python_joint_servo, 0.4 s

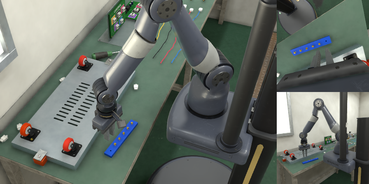R joints -41 39 105 0 36 54, 347 252 47, 0 -1 -100, 21 98 0, 18. Torso joints 582. Base. Camera -57 944 1049, 27 -66 -70, -92 -39 0
arm.servo_j([-0.723, 0.683, 1.824, -0.008, 0.636, 0.936])
arm.gripper.move(0.018)
torso.move(0.582)
base.move(0.000, 0.000, 0.000)

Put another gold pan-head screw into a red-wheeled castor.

arm.servo_j([-0.747, 0.713, 1.891, -0.005, 0.540, 0.959])
